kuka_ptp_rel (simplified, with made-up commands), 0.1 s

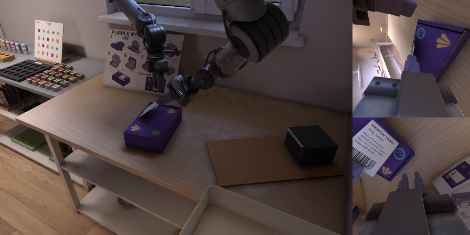R joints 17 41 -117 118 5 -74 86, -8 -128 137, 0 0 -100, 32 -95 0, 20. L joints -35 24 -79 87 52 8 -85, 9 -2 138, 68 -45 -57, -48 32 -82, 0. Torso joints 756. Base. Camera 150 831 619, -19 -81 -55, -97 25 -3

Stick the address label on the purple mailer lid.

R: PTP_REL {A1 0.04, A2 0.08, A3 -0.01, A4 0.04, A5 -0.01, A6 0.02, A7 -0.01}
L: PTP_REL {A1 -0.01, A2 -0.62, A3 0.33, A4 -2.07, A5 -0.14, A6 1.06, A7 1.08}
L: GRIP(0.0)
